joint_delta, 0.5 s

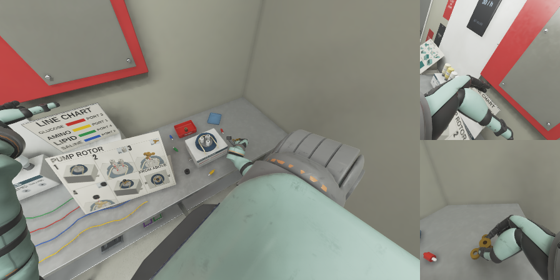R joints -17 10 14 95 -26 -64 157, 294 -540 55, 69 -34 -65, -44 -90 0, 9, tips 13 24 104, 14 55 104, 6 37 55. L joints 43 14 -20 125 32 -103 147, 508 46 522, 62 -75 -22, -76 -65 8, 81, tips 13 10 103, 18 -89 104, 3 -89 105. Torso joints 448. Base. Head -45 52. Camera 45 -55 724, 44 -44 -79, -71 -71 0

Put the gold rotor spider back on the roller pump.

R518452492706588336373491t501511497i501490498m500501498 L499500499500499501500500 B500500500 E500500
